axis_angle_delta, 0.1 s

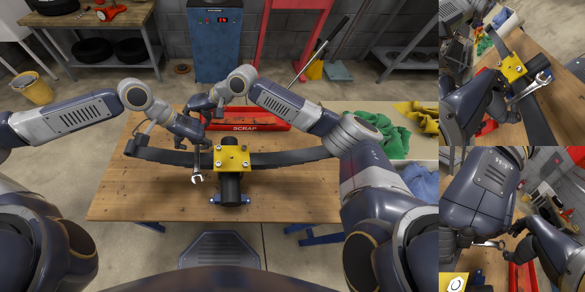R 506 80 194, 2 13 -99, 30 94 13, 40, tips 14 20 124, 24 74 125, 6 75 126, -10 40 66, -22 39 60. L 397 86 188, 1 3 -100, 1 100 3, 25, tips 16 -19 106, 16 -75 108, 6 -43 75, -10 -40 66, -21 -39 60. Base. Head 0 56. Camera 105 1 644, 56 0 -83, 0 -100 0

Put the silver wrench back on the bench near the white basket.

right position: 0.0 0.0 0.4; thumb: 0.0 0.1 -0.1; index: 0.0 0.0 0.0; middle: 0.0 0.0 0.0; ring: 0.0 0.0 -0.1; little: 0.0 0.0 0.0
left position: 0.1 0.1 0.3; rotation: -0.47 0.87 -0.16 0.1; gripper: 2.5; thumb: 0.0 0.0 0.0; index: -0.1 0.0 0.0; middle: 0.0 0.0 0.0; ring: 0.0 0.0 0.0; little: 0.0 0.0 0.0
base: 0.0 0.0 0.0
